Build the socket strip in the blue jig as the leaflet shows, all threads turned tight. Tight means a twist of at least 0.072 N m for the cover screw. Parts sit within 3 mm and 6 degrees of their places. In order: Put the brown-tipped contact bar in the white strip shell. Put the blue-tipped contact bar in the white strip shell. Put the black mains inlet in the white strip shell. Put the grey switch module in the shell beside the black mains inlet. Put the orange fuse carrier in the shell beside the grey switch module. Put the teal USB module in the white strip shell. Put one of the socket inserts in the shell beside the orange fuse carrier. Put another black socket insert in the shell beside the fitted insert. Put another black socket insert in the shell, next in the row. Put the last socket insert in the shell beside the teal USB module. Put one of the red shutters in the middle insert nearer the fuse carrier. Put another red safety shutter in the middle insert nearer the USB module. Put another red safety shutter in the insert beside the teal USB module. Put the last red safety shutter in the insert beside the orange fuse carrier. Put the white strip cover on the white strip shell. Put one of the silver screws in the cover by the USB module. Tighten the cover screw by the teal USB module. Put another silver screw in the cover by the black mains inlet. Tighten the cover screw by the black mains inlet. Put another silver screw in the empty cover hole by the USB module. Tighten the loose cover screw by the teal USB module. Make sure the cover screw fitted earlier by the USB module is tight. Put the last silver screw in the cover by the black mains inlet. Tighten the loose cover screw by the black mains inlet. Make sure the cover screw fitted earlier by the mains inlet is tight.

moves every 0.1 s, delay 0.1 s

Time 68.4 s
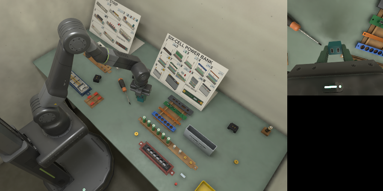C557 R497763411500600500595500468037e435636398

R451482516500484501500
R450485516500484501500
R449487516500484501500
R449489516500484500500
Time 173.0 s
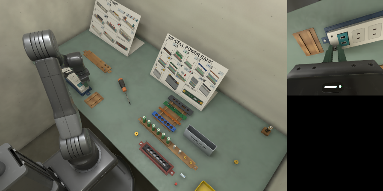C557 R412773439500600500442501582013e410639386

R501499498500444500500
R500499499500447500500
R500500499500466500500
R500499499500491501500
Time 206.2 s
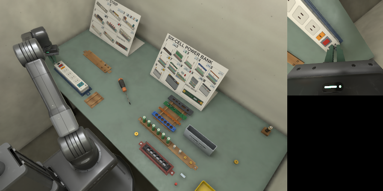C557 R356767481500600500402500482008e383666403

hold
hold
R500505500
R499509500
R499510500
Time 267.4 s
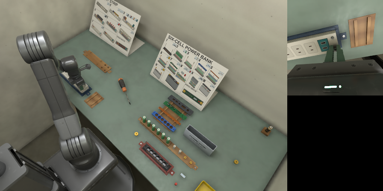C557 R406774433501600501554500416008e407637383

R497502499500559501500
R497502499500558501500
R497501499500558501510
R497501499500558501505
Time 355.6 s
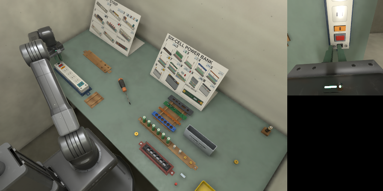C557 R361772488500600500433500426013e385671408

R487500485500479500500
R492501490500468500500
R497500496500456500500
R500499499500450500500
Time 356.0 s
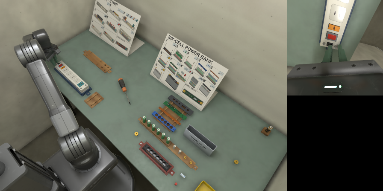C557 R356771482500600500460500408016e382668405

R501500500500451500500
R501504499500461500500
R501507499500475500500
R501505499500488500500
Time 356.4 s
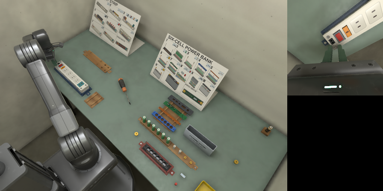C557 R355772482500600500533500406016e382669405

hold
hold
R500499499500500500484
hold
hold
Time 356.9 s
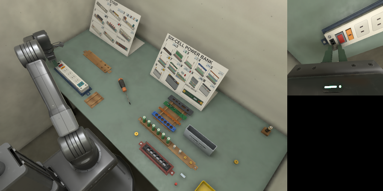C557 R356773482500600500543500410016e382669405

hold
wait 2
R501500499
R501504499
R501508499
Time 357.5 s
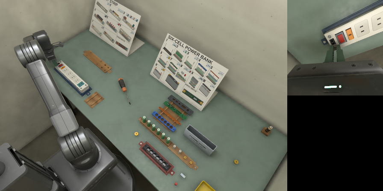C557 R355773482500600500543500410008e382669405

R501513499
R501516499500504500500
R501517499499524500500
R501517499499544500500
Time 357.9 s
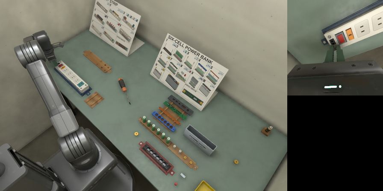C557 R355774482500600501543501410008e382670405

R501517499499555500500
R501517499500558501500
R501517499499558501500
R501517499499554500500
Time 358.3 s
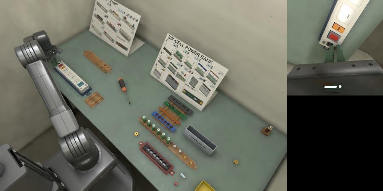C557 R355774482500600501481501402008e382670406

R501517498499535500500
hold
hold
hold
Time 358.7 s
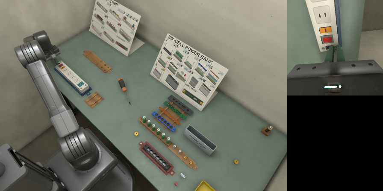C557 R355774482500600501428501430008e382670405

R501508498
R501501498499501500510
R501499498499501500505
hold
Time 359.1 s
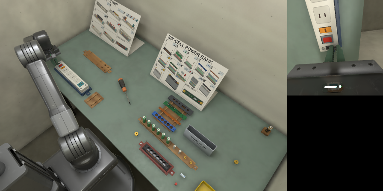C557 R355774482500600501427500431008e382670405

hold
hold
R501499499
R501498499
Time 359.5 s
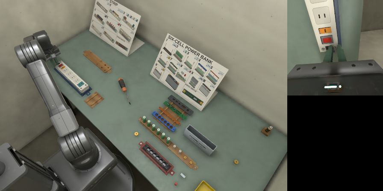C557 R355774482500600500427500431013e382669405

R501490499
R500480499500500500537
R500468499
R500462499
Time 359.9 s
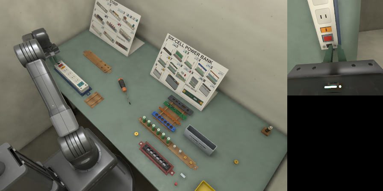C557 R355768482500600500427500431013e383667404

R501459499
R501460500
R501466500
R501474499
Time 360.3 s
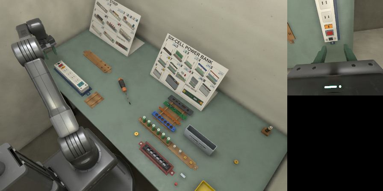C557 R356751482500600500427500431050e385661400

R500486499
R500495499
hold
hold
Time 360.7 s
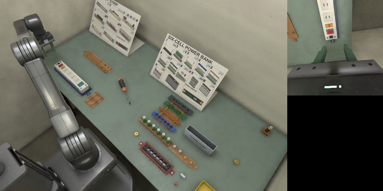C557 R355746482500600500427500431050e386659399

R501499499
hold
hold
hold
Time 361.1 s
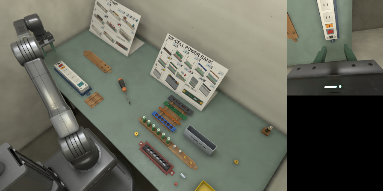C557 R356746482500600500427500431050e386659399

hold
hold
hold
hold
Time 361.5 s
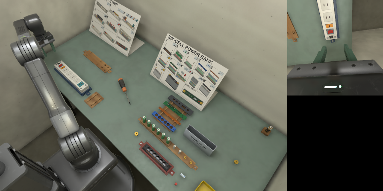C557 R356746482500600500427500431050e386659399

done
